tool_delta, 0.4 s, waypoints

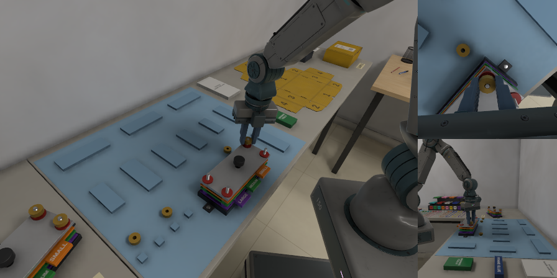R 156 455 565, 0 100 0, 99 0 12, 23. Base. Camera 543, 5 63 77, 100 -9 0

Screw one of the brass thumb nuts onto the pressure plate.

R500500499500500615490 B499500500
